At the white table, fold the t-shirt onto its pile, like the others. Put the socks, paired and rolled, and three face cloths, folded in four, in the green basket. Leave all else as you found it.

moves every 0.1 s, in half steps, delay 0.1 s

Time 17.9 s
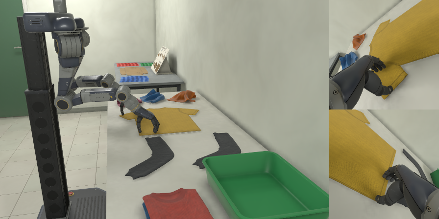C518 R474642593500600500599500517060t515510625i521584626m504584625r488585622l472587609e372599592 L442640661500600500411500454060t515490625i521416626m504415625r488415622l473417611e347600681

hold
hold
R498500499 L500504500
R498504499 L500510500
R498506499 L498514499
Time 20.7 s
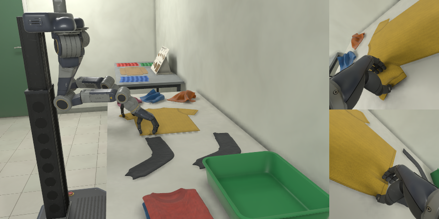C518 R474643593501600500599499517050t515513625i521579626m504578625r488577622l472580610e372599593 L442643661500600500411500454049t515486624i521422626m504422625r488423622l473417611e346600681

Rt500505500i500494500m500496501r500495500l500496500 Lt500495500i500506500m500505500r500505500
Rt500505500i500494500m500495500r500495500l500496500 Li500506500m500505500r500505500
Rt500505500i500494500m500495500r500495500l500496500 L497506501t501495500i500506500m500505500r500505500
R497508501t500505500i500494500m500495500r500495500l500496500 Lt501495500i500507500m500505500r500505500
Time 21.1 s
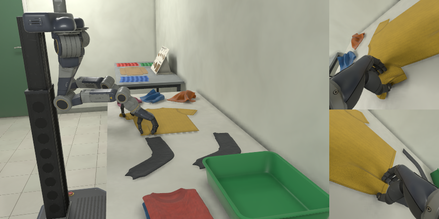C518 R474643593501600500599499517039t515518625i521573626m504572625r488570622l472574609e372599593 L442643661500600500411500454038t514482624i521429626m504429625r488430622l472410609e346600681

Rt500505500i500494500m500495500r500495500l500495500 L497504501i500507500m500505500r500505500
Rt500505500i500494500m500495500r500495500l500495500 Lt500495500i500507500m500505500r500505500
R498506499t500506500i500494500m500496501r500495500l501494500 Lt500495500i500507499m500505500r500505500
Rt500506500i500494500m500496501r500495500l501494500 Lt500495500i500507499m500505500r500505500
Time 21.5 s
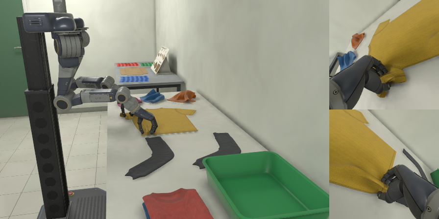C518 R474643593501600500599499517030t515522625i521567626m504567625r488564622l472569610e372599593 L442643661500600500411500454028t515479624i521436626m504435625r488435622l472409609e346600681

Rt500506500i500493500m500495500r500495500l500494500 Lt500495500i500506500m500505500r500505500
Rt500506500i500493500m500495500r500495500l500494500 Lt500495500i500505500m500505500r500505500
Rt500506500i500493500m500495500r500494500l500494500 Lt501495500i500506500m500505500r500505500
R497508501t500507499i500493499m500495500r500494500l500494500 Lt501494500i500506500m500505500r500505500
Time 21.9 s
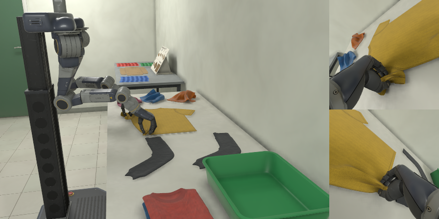C518 R474643593501600500599499517015t515529625i521558626m504560625r488557622l472561610e372599592 L442643661500600500411500454015t514473625i521444626m504442625r488442622l472410609e346600681

Rt500507499i500492499m500495500r500494500l500494500 Lt501494500i500506500m500505500r500505500
R497506501t500507500i500493499m500495500r500494500l500494500 L498506499t500494500i500507498m500505500r500506500
Rt500505500i500494499m500496500r500495500l500494500 Lt500493500m500505500r500506500
Rt500507499i500494498m500495500l500495499 L498504499t500498499m500506499r500505500
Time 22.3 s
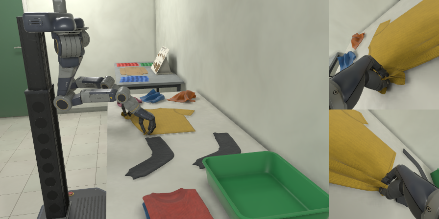C518 R474643593501600500599499517004t515534625i521552626m504554625r488550622l472554610e372599592 L442643661500600500411500454006t515470625i521451625m504446626r488448622l472409609e346600681

R498508499t500503499m500495500 Lm500506499
Ri500497499m500494500 Lt502480493i499507497m500504497l501501500
R497506501t501512497i499494498m500498499 Lt504464486i498514493m501507495
Rt503529489i498486494m500495496 Lt506453476i497520488m501510493l500502501
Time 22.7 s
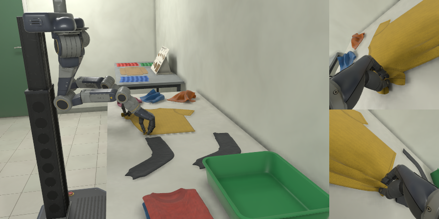C518 R474643593501600500599499517002t515533625i522551626m504550626r488547622l472549609e372599592 L442643661500600500411500454001t514469625i521455624m504451625r488453622l472410609e346600681

Rt506543478i497478489m501491494 Ll500503501
Rt507546474i497475487m501488493
L497506501l500501500
R500506500 Li496524487
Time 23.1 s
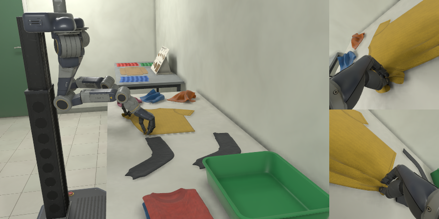C518 R474643593500600500599500517000t515536625i522551626m505551625r488547622l472549609e372599592 L442643661500600500411500454000t515465625i521452625m504451624r488453622l472413610e346600681

hold
Ll500501500
Lm501511494
hold
Ll500501500
R500508500 L500506500
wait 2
R499506502
Ll500501500
Lt506457476
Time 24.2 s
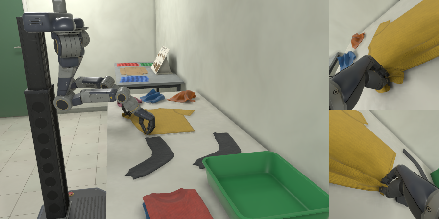C518 R474643593500600500599500517000t515536625i522551626m505551625r488547622l472549609e372599592 L442643661500600500411500454000t515465624i522451625m503451624r488453622l472416610e346600681

R500508500 L497506501
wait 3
R497506501
hold
R500506500
hold
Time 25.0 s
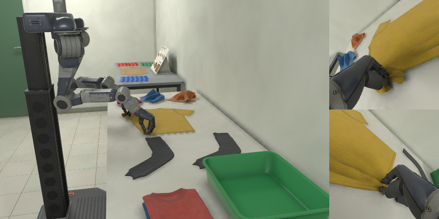C518 R474643593500600500599500517000t515536625i522551626m505552625r488547622l472549609e372599593 L442643661500600500411500454000t515465624i522451625m503451625r488453622l472416610e346600681

hold
hold
R500504500501500503500 L502494501499504502500
R500500500500500504500 L504480500501508503500
R500496500500500504500 L509470501500510504500m502511494
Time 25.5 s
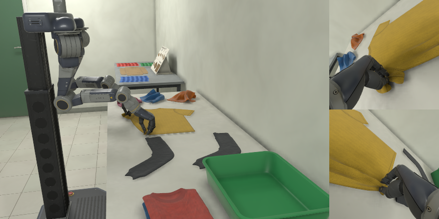C518 R474643593499600500599501517000t515536625i522551626m505552625r488547622l472549609e372599592 L442642661500600500410500456000t515463624i522451625m504452624r488453622l472416610e346600681

R500494500500500504500 L513466501500510504500
R502490501500500504500 L519464503500512504500
R503488499500500504500 L526464504500514504500
R504486500500500504500 L532466506500516504500
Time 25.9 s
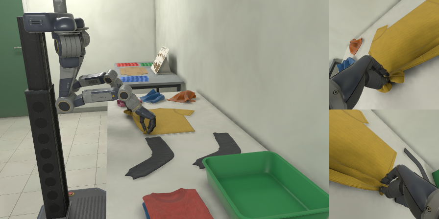C518 R474641593496600500598504517000t515536625i522552626m506552625r488547622l472549609e375601590 L446634662496600500407496464000t514462624i522450625m502453624r488453622l472416610e350601679

R504486500500500504500 L538468508500516504500
R506488502500500504500 L543474506497516505500
R508488503500500504500 L548480507498516506500
R509488501498500506500 L550486508500516504500
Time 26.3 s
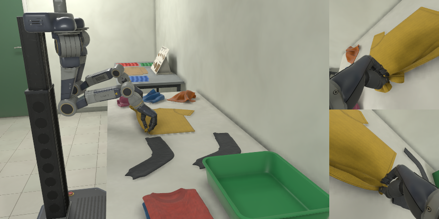C518 R476639594493600499598507517000t515536625i522552626m506552625r488547622l472549609e379603583 L454629663492600499404492475000t514462624i522450625m503453624r488453622l472416610e362604676

R509492501498500506500 L550492508500516504500
R509494501501500506500 L548498510500516504500
R508494503501500506500e560494384 L550504508500516504500
R507496500498500506500e557488406 L545512507500514504500
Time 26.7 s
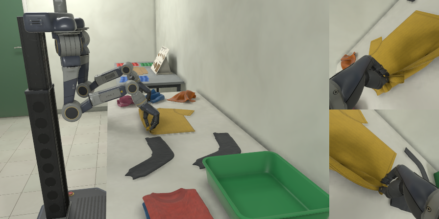C518 R478637594488599498598512517000t515536625i522551626m506552625r488547622l472549609e388605566 L466627665488599500401488489000t514462624i522450625m502453624r488453622l472416610e375605673

R507496500498502506500e545488448 L541516507498514503500
R510496504e535490470 L533520507498514503500
R508496503501500503500e530492479 L527522506498512503500
R506496502501500503500e526492486 L521522504499510502500
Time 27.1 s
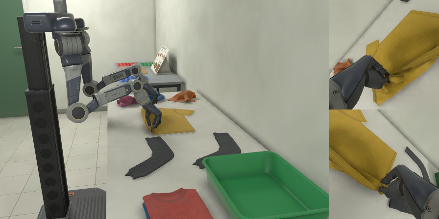C518 R480636594484599497597516516000t515536625i522551626m506552625r488547622l472549609e398602552 L475631667484599500401484500000t514461624i522450625m502453624r488453622l472416610e385604673

R506498502501500503500e521494490 L515518502499508502500
R503500499499500502500 L508510503
L502502501
L497500501501500498500
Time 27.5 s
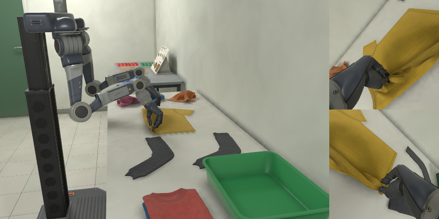C518 R482636594482598497597518516000t515536625i522551626m506552625r488547622l472549609e402601550 L479634667482598500402482504000t514461624i522450625m502453624r488453622l472416610e388603673

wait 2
L498498499
hold
Rt506544475
Rt505538480i497480490m499492495r499503500l499503501
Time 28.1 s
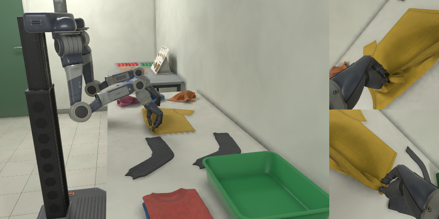C518 R482636594482598497597518516000t515536625i522551626m506552625r488547622l472549609e402601550 L478634667483599501402483504000t514461624i522450626m502453624r488453622l472416610e388603673

Rt501515493i499502499m499506498r499511501l498513502
Rt500488499i499518500m499516500r499521501l499525501
Rt500479500i499523500m500518500r500522500l501523500
Rt500474501i499522498m500518500r501514499l502513499
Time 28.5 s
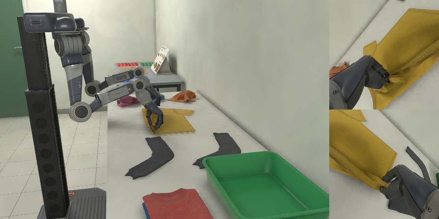C518 R482636594482598497597518516004t515539623i521558626m504559624r487558623l470562611e402601550 L478634667483599501402483504000t514461624i522450626m502453624r488453622l472416610e388603673

Rt500487500i500510499m500511500r501510499l502507499
Rt500497500m500505500l501504499
Ri500499500
Ri500499500
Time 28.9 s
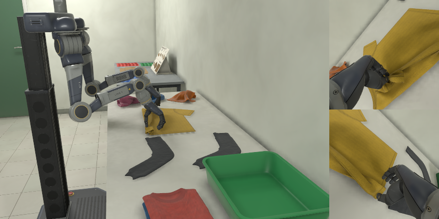C518 R482636594482598497597518516046t515516624i521577625m504576625r487575622l472578609e402601550 L478634667483599501402483504000t514461624i522450626m502453624r488453622l472416610e388603673

hold
R500500500
R504500500
R508500503
R508500503
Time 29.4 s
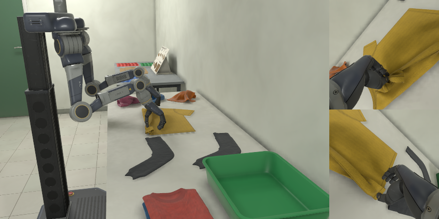C518 R482636595482598497597518516044t515517624i521576625m504576625r487576622l472579609e403601549 L478634667483599501402483504000t514461624i522450626m502453624r488453622l472416610e388603673

R507502500
R506502502
R506500502
R507500500
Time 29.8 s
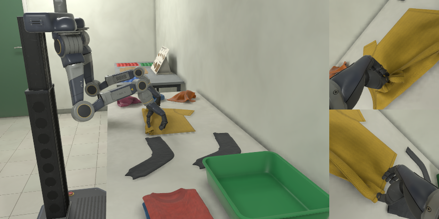C518 R485637595482598497597518516044t515517624i521576625m504576625r487576622l472579609e406600548 L478634667483599501402483504000t514461624i522450626m502453624r488453622l472416610e388603673

R506502502
R506502502
R506502502
R506500502
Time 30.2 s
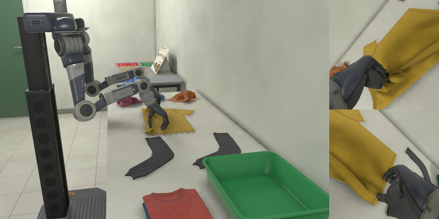C518 R486637595482598497597518516044t515517624i521576625m504576625r487576622l472579609e408599547 L478634667483599501402483504000t514461624i522450626m502453624r488453622l472416610e388603673

R504500500
hold
hold
hold
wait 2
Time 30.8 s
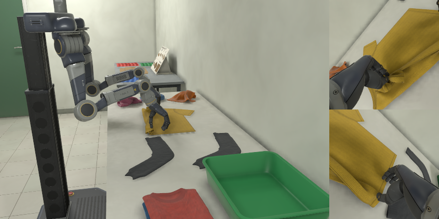C518 R488637595482598497597518516044t515517624i521576625m504576625r487576622l472579609e409599547 L478634667483599501402483504000t514461624i522450626m502453624r488453622l472416610e388603673

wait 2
R492494502500500496500t500505500i500496500m500496500r500495500l500494500
R483488504502500489500
R479488503501500487500i500496500m500496500r500495500l500495500
R476486504501502484500t500504500i500496500m500496500r500496500l500496500
